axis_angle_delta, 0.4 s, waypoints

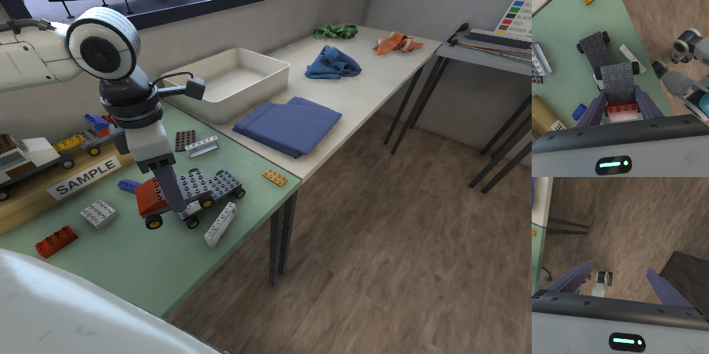R 510 -290 308, 0 0 -100, -4 -100 0, 128. L 338 310 117, 1 0 -100, -63 -78 0, 62. Base. Head 24 46. Camera 143 32 464, 63 28 -72, 40 -92 0

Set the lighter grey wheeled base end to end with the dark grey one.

right position: 0.1 0.2 0.0; rotation: -0.27 0.96 0.10 0.2
left position: -0.1 0.1 0.0; rotation: -0.27 0.96 0.03 0.1; gripper: 5.2
base: 0.1 0.0 8.4
